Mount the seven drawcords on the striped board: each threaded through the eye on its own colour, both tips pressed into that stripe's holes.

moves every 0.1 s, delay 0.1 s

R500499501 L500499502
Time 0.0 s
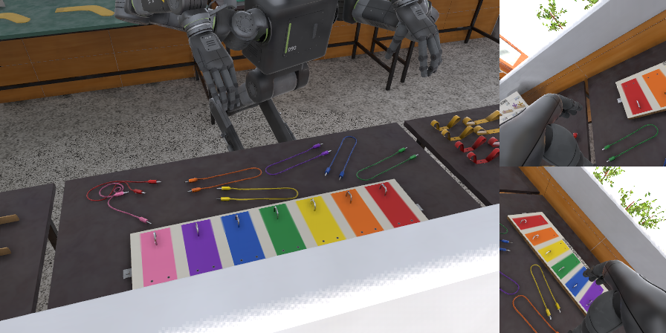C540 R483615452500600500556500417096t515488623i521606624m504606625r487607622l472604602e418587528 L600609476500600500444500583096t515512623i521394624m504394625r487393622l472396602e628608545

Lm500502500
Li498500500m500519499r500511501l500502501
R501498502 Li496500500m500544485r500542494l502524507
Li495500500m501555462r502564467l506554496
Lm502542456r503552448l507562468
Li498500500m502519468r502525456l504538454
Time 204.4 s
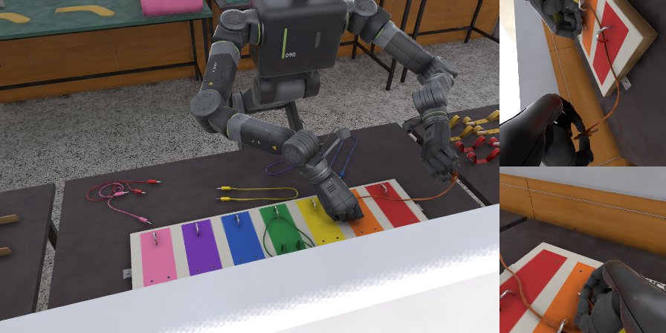C540 R566680414547586518535500406000t517538605i520550606m507544569r490541561l479540555e473645478 L625660423556550434576500565001t518466607i519445608m507455563r490457555l478458550e653649537

R506495475i500500501
R506498470500500501500t501503499i501498499
R505502472t501504498i501496498m500500497r500501498l500500498
R504505476t501505498r500501497
R503506483t501505498i500495498l500501498
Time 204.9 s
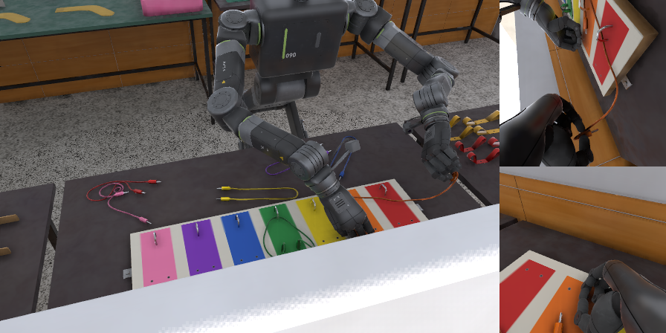C540 R569681401546587519536502407000t518539605i521551607m507544567r490542560l478540554e485641476 L626660423556550434576500565001t518466607i519445608m507455563r490457555l478458550e653649537

R501503492t501506498m500500497r500501497l500501498
Ri500495497
Ri500494497m500501498r500501498l500501498
Rt501501499i500499499m500501498
Ri500499499m500500501r500500501l501500501
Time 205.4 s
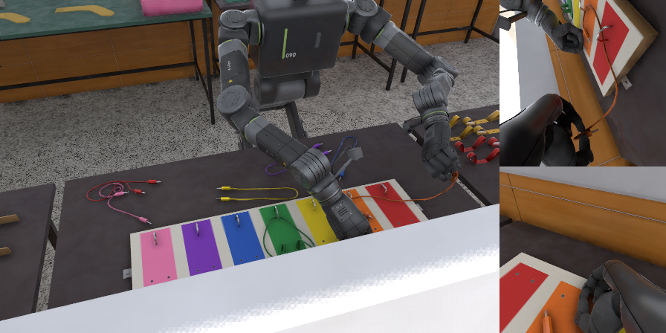C540 R569682398546587518536501407000t517540606i519550607m507545563r490543556l478542551e491640475 L626660423556550434576500565001t518466607i519445608m507455563r490457555l478458550e653649537

Rt500501499m500499503r500499502l501499502
R500499502m500499504r500499503l501499503
hold
Rm499500502r500499502l500499502
hold
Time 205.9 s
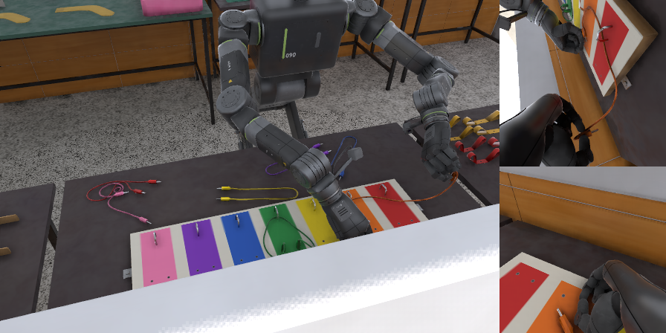C540 R569682398546587518535501407000t517539606i519551607m507544567r490542559l479541554e491640475 L626660423556550434576500565001t518466607i519445608m507455563r490457555l478458550e653649537

Rm500500501
hold
Rl501500500
hold
hold
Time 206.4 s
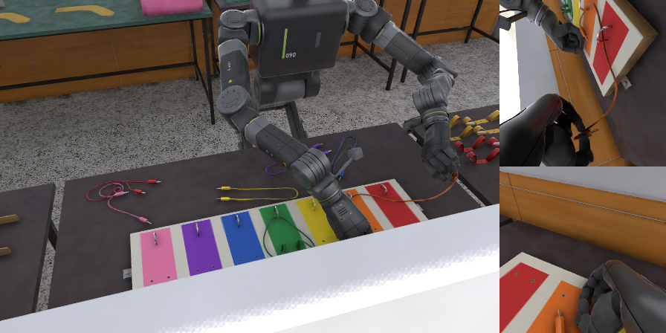C540 R569682398546587518535501406000t517539606i519551607m507544568r490541560l478540555e491640475 L626660423556550434576500565001t518466607i519445608m507455563r490457555l478458550e653649537

hold
hold
hold
hold
hold
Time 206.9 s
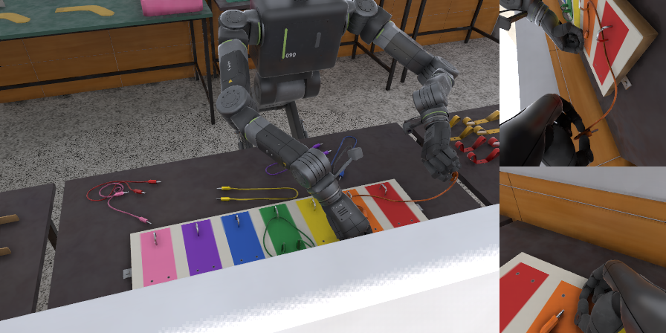C540 R569682398546587518535501406000t517539606i519551607m507544568r490541560l479540555e491640475 L626660423556550434576500565001t518466607i519445608m507455563r490457555l478458550e653649537

R502491515
R505485529499500499500
R504491535e469506503
R504502532
R503506520
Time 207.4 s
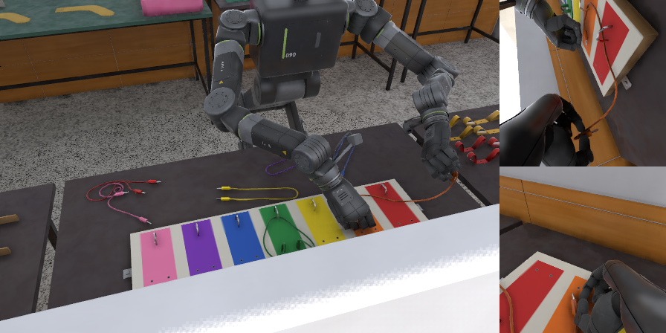C540 R571679408547587517535499406000t517539606i519551607m507544568r490541560l479540555e482642476 L626660423556550434576500565001t518466607i519445608m507455563r490457555l478458550e653649537

hold
hold
hold
R499498501
hold
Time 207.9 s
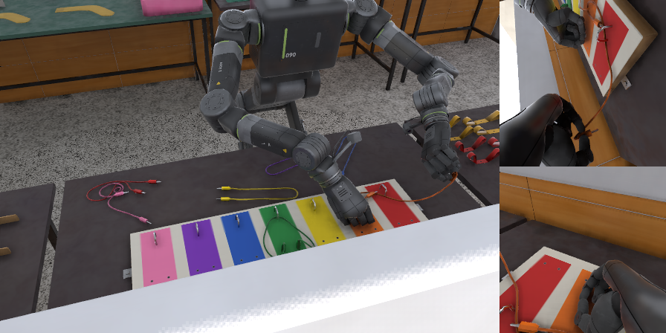C540 R572681411547587518535500406000t517539605i519551607m507544568r490541560l479540555e479643477 L626660423556550434576500565001t518466607i519445608m507455563r490457555l478458550e653649537

hold
R499498500
hold
hold
hold
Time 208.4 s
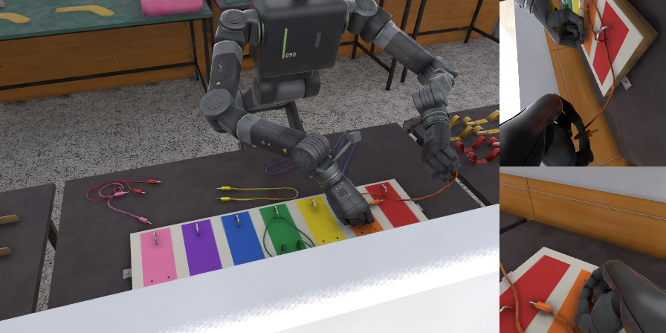C540 R571680411547587518535500406000t517539605i519551607m507544568r490541560l479540555e479643477 L626660423556550434576500565001t518466607i519445608m507455563r490457555l478458550e653649537

hold
hold
hold
hold
hold
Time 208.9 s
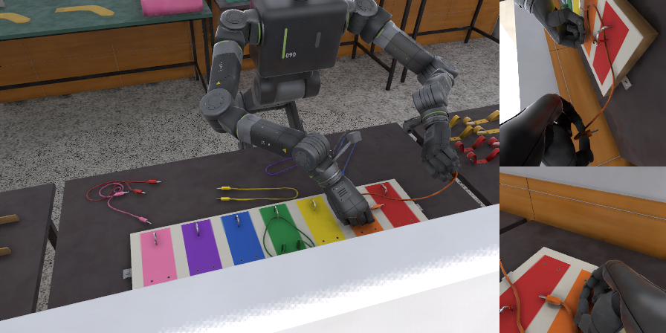C540 R571680411547587518535500406000t517539605i519551607m507544568r490541560l479540555e479643477 L626660423556550434576500565001t518466607i519445608m507455563r490457555l478458550e653649537

hold
hold
hold
R505494511i501497499
R511490522t501505499i501495498
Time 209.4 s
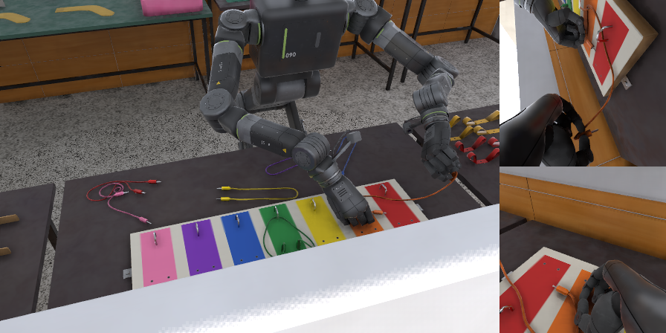C540 R571680411547587518535500406000t517539605i519551607m507544568r490541560l479540555e479643477 L626660423556550434576500565001t518466607i519445608m507455563r490457555l478458550e653649537

R516492529t501507497i501493496m500500499r500501498l500501499 Lt499494497
R517499529t501505499i500496498m500500497r500501497l500501498
R515505526t501501499i500499499
R512507521m500500499r500500499
R507504513m500500502r500500501l500499501
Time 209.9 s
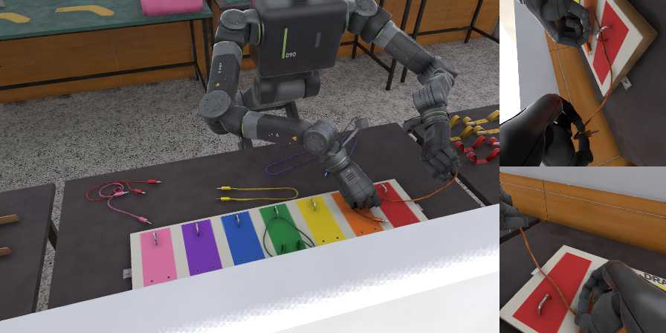C540 R579680424547587517535500406000t517540606i520551608m507544565r490542558l478541553e478645477 L626660423556550434576500565001t517466607i519445608m507455563r490457555l478458550e653649537

Rr500500502
hold
Rm500500501l501500501
hold
Rr500499501
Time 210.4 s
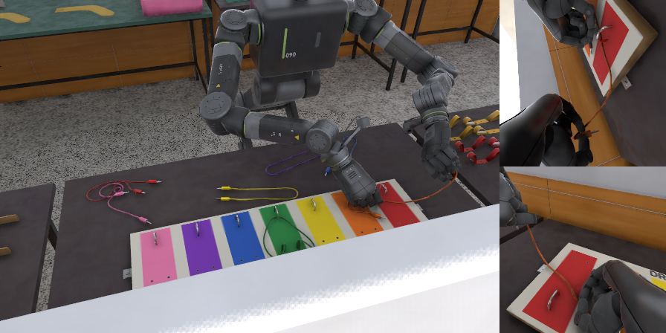C540 R580681426547587518535500406000t517539606i520551608m507544567r490542560l479540554e479646478 L626660423556550434576500565001t517466607i519445608m507455563r490457555l478458550e653649537

hold
Rt500503499i500497498m500500501
Rt501506497i501495496m500500499r500500499l500500499
Ri501494496m500500497r500501498l500501498
Rt501506497i501494497r500501497
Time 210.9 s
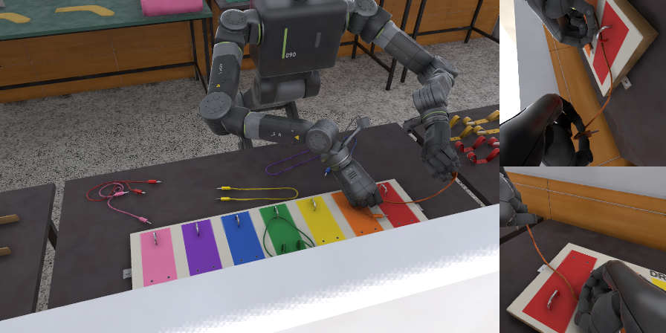C540 R580681426547587518535500406000t517540606i520550607m507544567r490541560l479540554e479646478 L626660423556550434576500565001t517466607i519445608m507455563r490457555l478458550e653649537

Rt501504498i500496498m500500497l500501498
Rt501506497i500494497m500501498r500501498l500501498
Rm500501498r499501498
hold
Ri499495497
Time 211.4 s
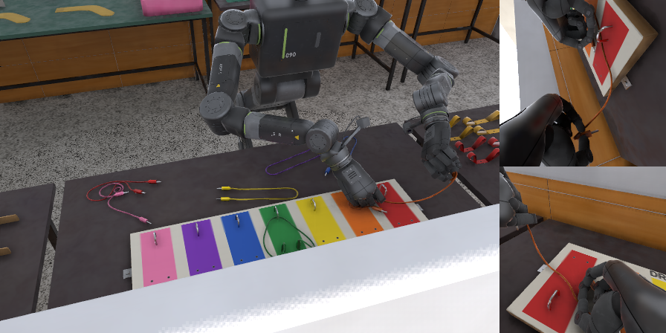C540 R580681426547587518535500406000t517540606i522549607m507545563r490543557l478542551e479646478 L626660423556550434576500565001t517466607i519445608m507455563r490457555l478458550e653649537

hold
hold
Rt501505498i498497498m500500499r500501499l500500499
Rt501501500i498500500m500500501r501500500l501500500
R500499500i498500500m500499502r500499502l501499502
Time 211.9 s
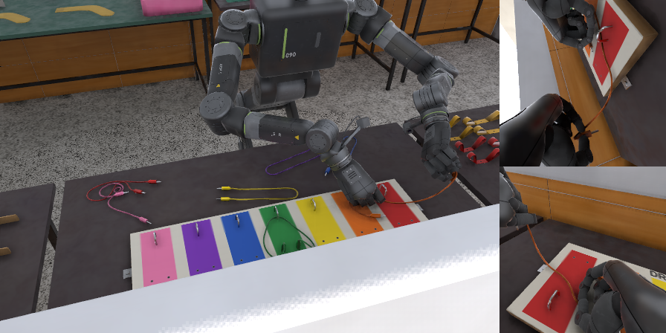C540 R580681426547587518535500406000t517540606i520550607m507545563r490543556l478542551e479646478 L626660423556550434576500565001t517466607i519445608m507455563r490457555l478458550e653649537

R501495492t501501499i500500499m500499504r500499503l501499503
R503490482t500501499r500499503
R504494477m500500503l500499502
R504504479r500499501
R502507486r500500501
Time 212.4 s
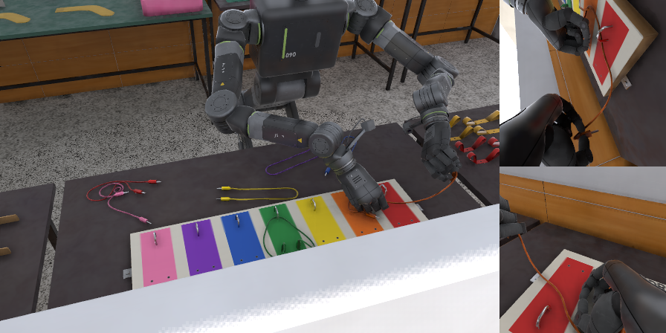C540 R582679419547587518536500407000t517539606i520551607m507544567r490542559l478540554e483644477 L626660423556550434576500565001t517466607i519445608m507455563r490457555l478458550e653649537

hold
hold
hold
hold
hold
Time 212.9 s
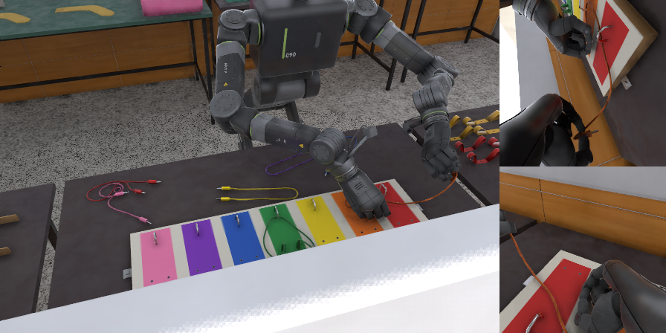C540 R582681417547587518535500407000t517539606i520551607m507544568r490542560l478540554e486644477 L626660423556550434576500565001t517466607i519445608m507455563r490457555l478458550e653649537

hold
R500499501t500502499
hold
R500499501
hold
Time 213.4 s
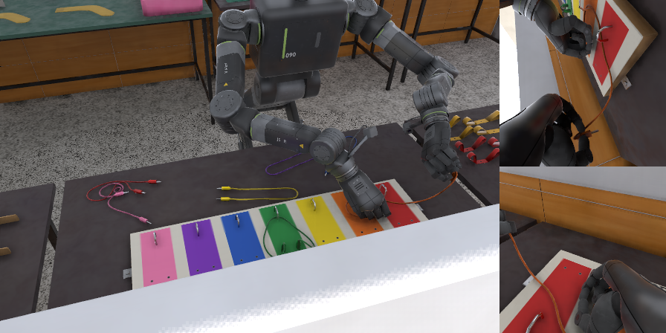C540 R582681417547587518535500406000t517540606i520551607m507544568r490542560l478540554e486644477 L626660423556550434576500565001t517466607i519445608m507455563r490457555l478458550e653649537

Ri500498499
Lt501493497
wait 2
R499498501
R499497501
R499496501
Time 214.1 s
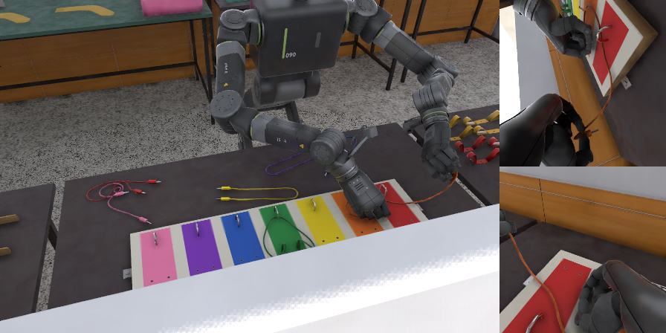C540 R582681417547587518535500407000t517540606i520551607m507544568r490542560l478540554e486644477 L626660423556550434576500565001t518466607i519445608m507455563r490457555l478458550e653649537

R500495501
R500495500
R500493501
R499488501e500491496
R496483500
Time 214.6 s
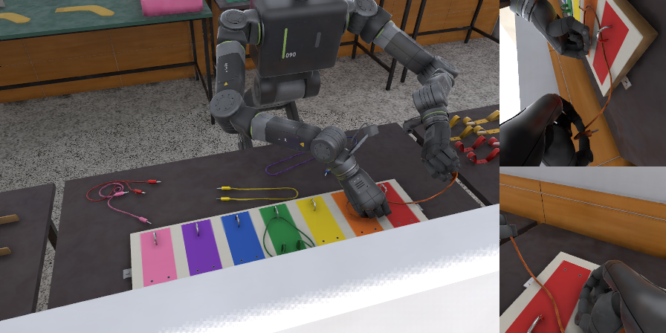C540 R582679417547587518535500406000t517540606i520551607m507544568r490542560l478540554e486644477 L626660423556550434576500565001t518466607i519445608m507455563r490457555l478458550e653649537

R490484497
R483489495
R479493494
R480496494
R488499497
